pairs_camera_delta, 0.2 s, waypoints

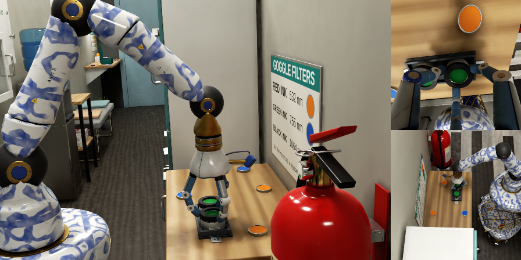R 39 185 993, 6 97 23, -54 22 -81, 51, tips 0 -30 146, 32 20 146, -28 17 145. Camera 461, -5 -97 -24

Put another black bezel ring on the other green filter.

position x=+2 y=+2 z=+0 rotation rx=+1.6 ry=+27.6 rz=+6.8 grip=-14 thumb thumb_x=+0 thumb_y=+10 thumb_z=-3 index index_x=-16 index_y=-8 index_z=-5 middle middle_x=+16 middle_y=-8 middle_z=-5
